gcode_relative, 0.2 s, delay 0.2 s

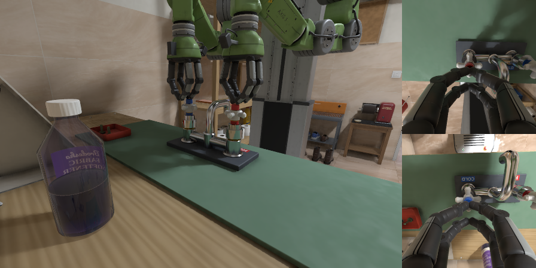R 506 -74 169, 0 0 -100, 1 100 0, 0, tips 18 -6 146, 18 7 146, -18 6 147, -18 -6 147. L 471 85 169, 1 0 -100, -1 -100 0, 0, tips 18 7 146, 18 -5 146, -18 -7 147, -18 6 147. Base. Camera 911 328 228, -73 -62 -30, -65 76 0

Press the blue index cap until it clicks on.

T1 G91 G1 X-1.1 Y-0.2 Z-3.8 A0.0 B-0.3 C0.4 S0.5
T1 M100 (thumb) 0.0 9.1 -7.5
T1 M100 (index) 0.0 -12.8 -11.4
T1 M100 (middle) 0.0 -12.9 -12.8
T1 M100 (ring) 0.0 12.8 -12.4
T2 G91 G1 X-0.7 Y-0.5 Z-4.7
